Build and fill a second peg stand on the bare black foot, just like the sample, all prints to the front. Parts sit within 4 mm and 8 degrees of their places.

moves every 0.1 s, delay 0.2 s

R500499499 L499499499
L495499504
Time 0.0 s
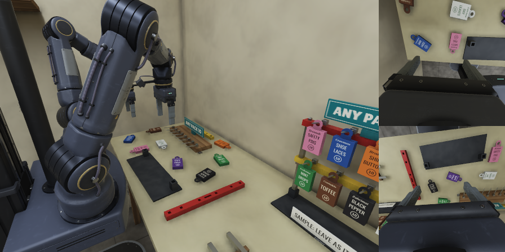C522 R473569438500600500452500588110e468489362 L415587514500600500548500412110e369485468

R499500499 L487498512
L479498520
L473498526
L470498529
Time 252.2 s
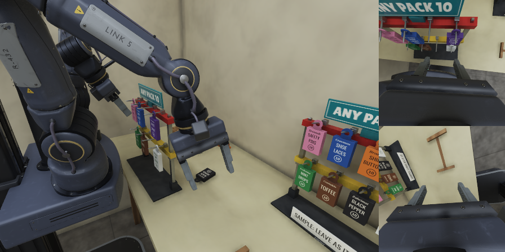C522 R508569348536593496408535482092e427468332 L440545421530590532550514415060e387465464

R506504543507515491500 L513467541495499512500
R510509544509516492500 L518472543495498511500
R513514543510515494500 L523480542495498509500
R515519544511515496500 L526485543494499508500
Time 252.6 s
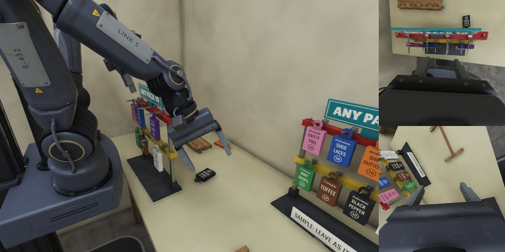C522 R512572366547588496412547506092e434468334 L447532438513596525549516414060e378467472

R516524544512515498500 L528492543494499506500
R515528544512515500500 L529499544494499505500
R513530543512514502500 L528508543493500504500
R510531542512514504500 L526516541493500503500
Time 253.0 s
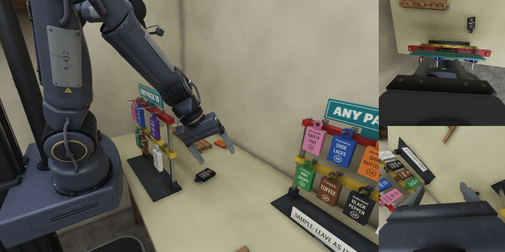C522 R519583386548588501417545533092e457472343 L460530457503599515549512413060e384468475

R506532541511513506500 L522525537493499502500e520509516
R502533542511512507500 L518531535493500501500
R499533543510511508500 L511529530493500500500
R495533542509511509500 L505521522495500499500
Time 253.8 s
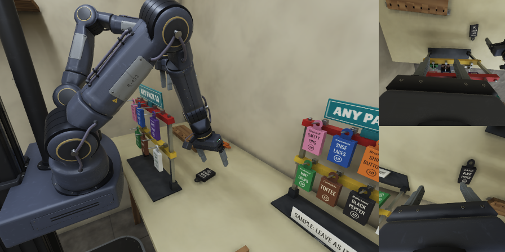C522 R519613423529595513428513568092e487492370 L471545478500600500548500412060e394473484

R487531526505506508500
R490526516504504506500
R495514507502502503500
hold
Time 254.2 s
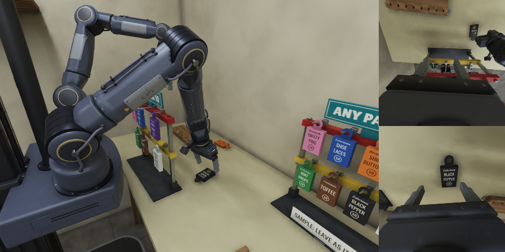C522 R515625433520597517433501574092e494504379 L471545478500600500548500412060e394473484

hold
R499499499
hold
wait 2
L500499499
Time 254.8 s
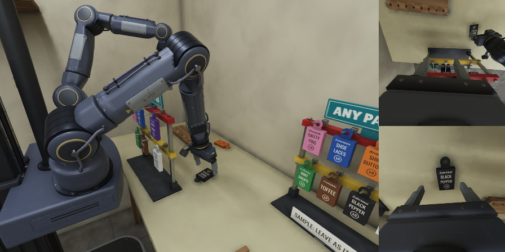C522 R514627433519597517433500575092e495505380 L471545478500600500548500412060e394473484

hold
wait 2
R499510497
R499520496
R499523498
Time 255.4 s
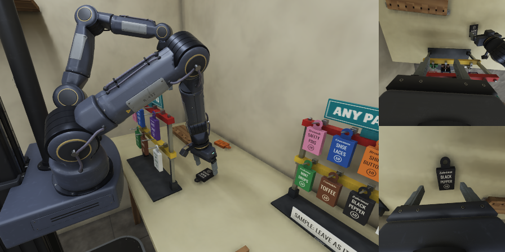C522 R515627433519597517433500575092e495506380 L472545478500600500548500412060e394473484

R499520499501499500500
R499512499
hold
hold
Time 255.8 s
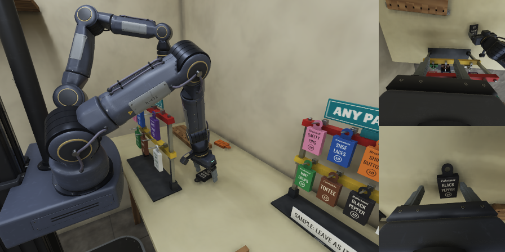C522 R514637432519597517433500574092e496511385 L472545478500600500548500412060e394473484

R499499499500500500460
R499500499500500500460
R499500500500500500460
R499499500500500500462
hold
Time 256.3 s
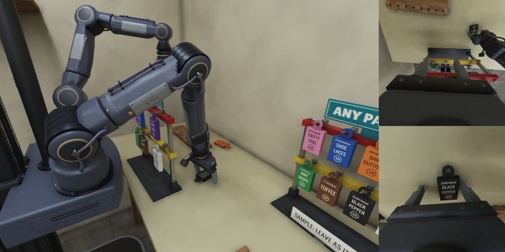C522 R514637432519597518433500574070e496511385 L472545478500600500548500412060e394473484

hold
hold
hold
R500500499500500499493
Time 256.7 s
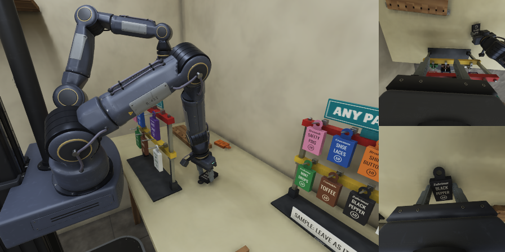C522 R514637432519597518433500574052e496511385 L472545478500600500548500412060e394473484

hold
hold
R499485499499500500500 L499484499
R500470496498498500500 L499466499
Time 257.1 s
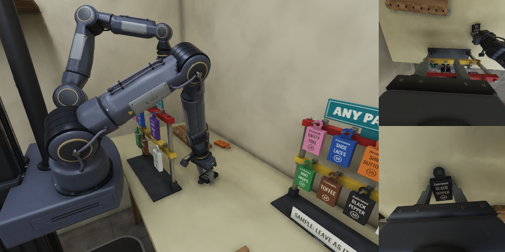C522 R515637432519597518433500574051e496511386 L471545478500600500548500412060e394473484

R503460485494493499500 L499453498
R505459474491489498500e496478464 L499450499
R507463469490487497500 L499455499
R508469467490486496500 L499466499
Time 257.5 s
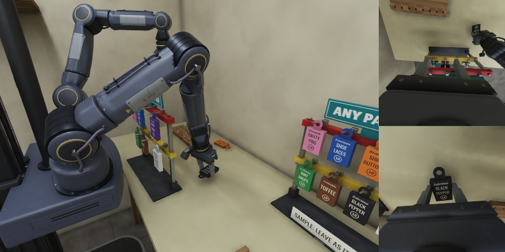C522 R516624428520597513428505569051e494501374 L472530477500600500548500412060e393472482

R508472469489485494500 L499481500
R506474472490486493500 L499494500
R505476476490486493500
R504477479490486493500
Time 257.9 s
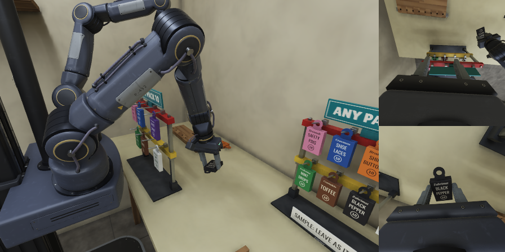C522 R519610414525597503416520550051e488492364 L472518477500600500548500412060e394472481

R503476483491486492500
R502475485491485491500
R501476488491486491500
R500476491491487491500
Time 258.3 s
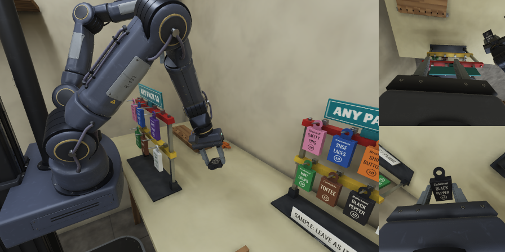C522 R521599405537593495410537523051e480485360 L472518477500600500548500412060e394472481

R499476493491487491500
R499476494491486491500
R499475495491486490500
R498476497491487490500
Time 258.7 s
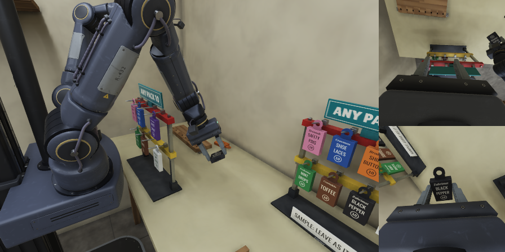C522 R521588402551586492414551498051e473479358 L472518478500600500548500412060e394472481

R498476498491487490500
R499475497491487490500
R499475496491487490500
R499476496492488490500
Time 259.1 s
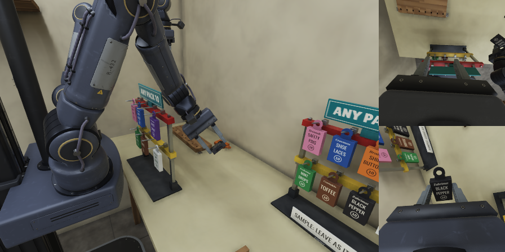C522 R520579401563577492423560477051e466474355 L472518478500600500548500412060e394472481

R499479496493490491500
R500484496494492493500
R500491497
hold
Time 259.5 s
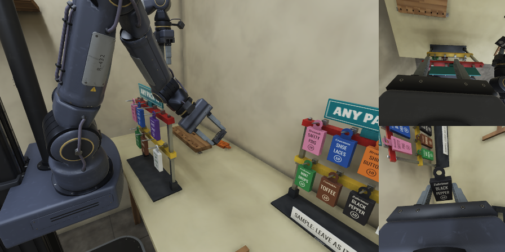C522 R520570399574567495437565458051e460472352 L471518477500600500548500412060e394472481

hold
hold
B495497500
B485491500
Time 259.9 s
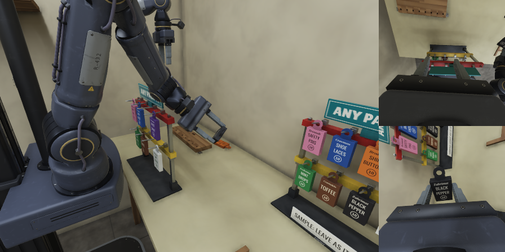C522 R521568399575566495439566455051e460472351 L472518478500600500548500412060e394472481

B475485500
B466479500
B459474501
B452471501
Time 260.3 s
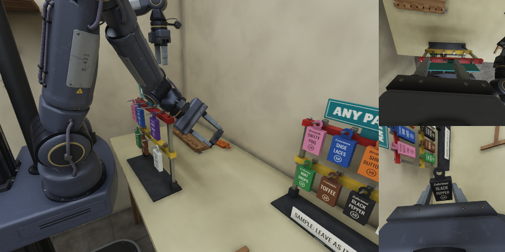C522 R513568386575566495439566455051e454471341 L464518465500600500548500412060e388472471

B449469500
B445467500
B445466501
B446467501
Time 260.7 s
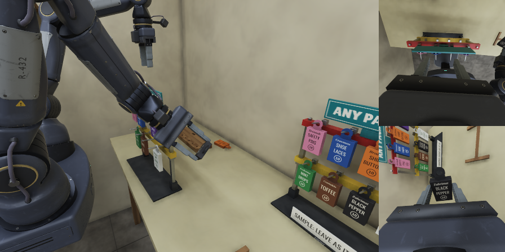C522 R500568363575566495439566455051e441471319 L451518442500600500549500413060e375472448

B450469500
B457474500
B463478500
B472483500
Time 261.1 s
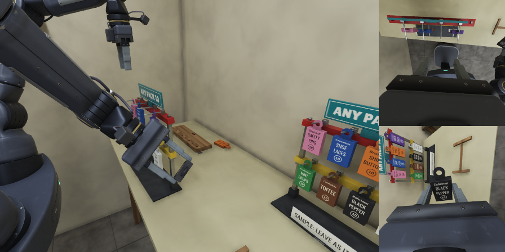C522 R488568342575566496439566455051e429472297 L439518421500600500549500413060e363472426

B482489500
hold
hold
hold
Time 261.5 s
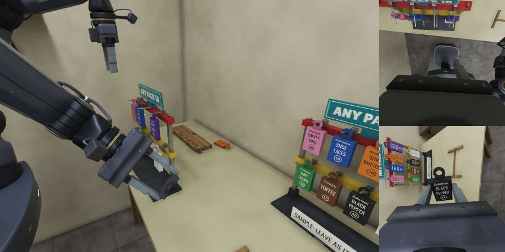C522 R484568335575566496439566455051e424472288 L435518414500600500549500413060e358472417

hold
hold
R492506511497498502500
R486515526493495504500
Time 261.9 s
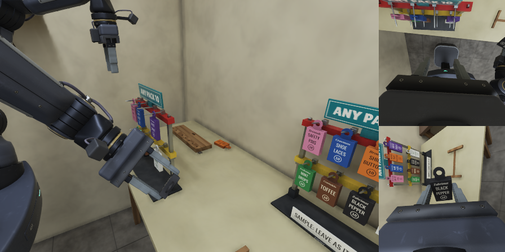C522 R484569336575566495439565455051e424472289 L435518414500600500549500413060e358472418

R483524535491493504500
R482530538491491504500
R480533538491489503500
R480533536491488502500
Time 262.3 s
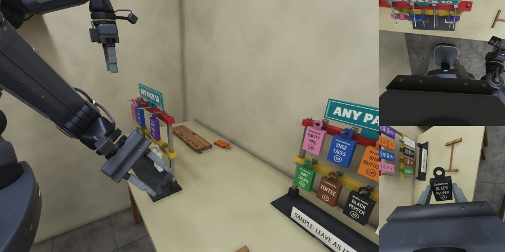C522 R477580352571570494442554439051e434477304 L435518415500600500549500413060e358472418

R480534537492487501500
R480534537493486500500
R479534537493485498500
R477532538493484497500
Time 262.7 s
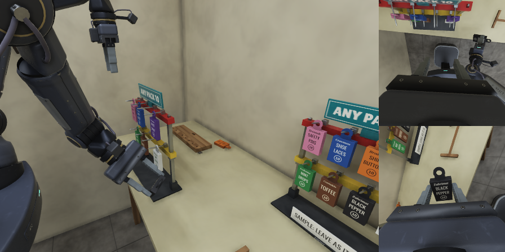C522 R470593366571571499453546425051e440487325 L435518415500600500549500413060e358472418

R476528538493484495500
R475525538494484494500
R475520537494484493500
R475515536494484492500e482524536
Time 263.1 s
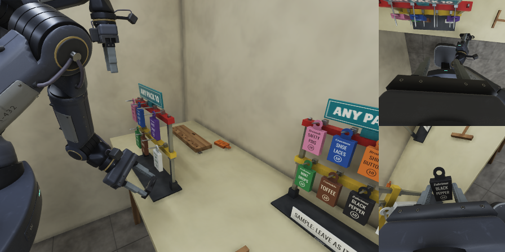C522 R461606383574567508475539411051e438499346 L435518415500600500549500413060e358472418

R476507534495484491500e479520530
R476502534495485490500e476515526
R477498533495486489500
R479494532495486489500
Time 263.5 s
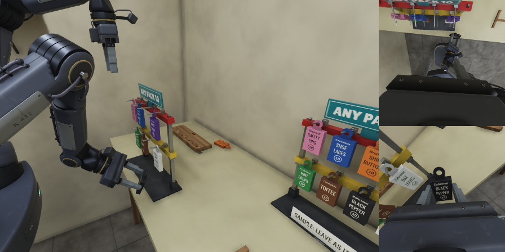C522 R449611402580556522505531405051e429508360 L435518415500600500549500413060e358472418

R482489530496486489500
R484486529496486488500
R487485528495486487500
R490484527495487487500
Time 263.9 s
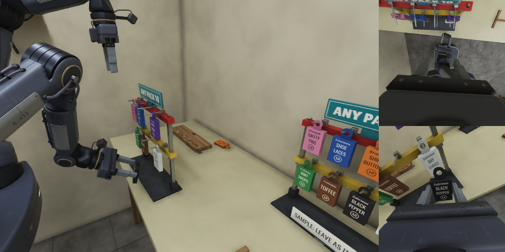C522 R442606415583544536529521407051e417510367 L435518415500600500549500413060e358472418

R494483527495488487500
R499485525495488488500
R504490519496490490500
R507494513498492491500
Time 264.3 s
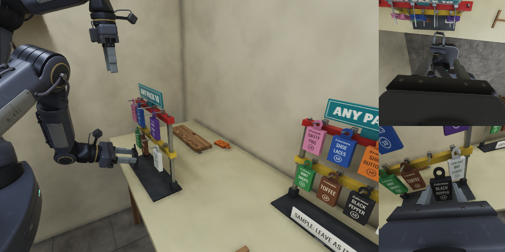C522 R440601426582533546546507412051e410510370 L435518415500600500549500413060e358472418

R505498505499496495500
hold
R500499499
Re504501500
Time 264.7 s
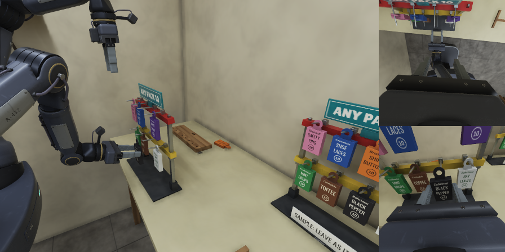C522 R443599430581528551553501415051e408512371 L435518415500600500549500413060e358472418

hold
hold
hold
hold
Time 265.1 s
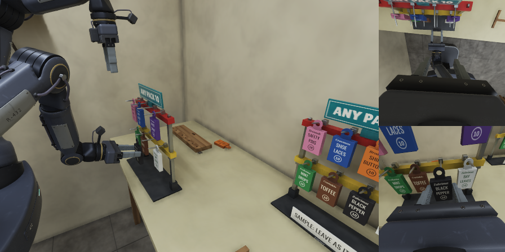C522 R443599430581528551553501415051e409512371 L435518415500600500549500413060e358472418

R500499498
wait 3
R505501501
R510503504501500501500
R513502506
R513501507
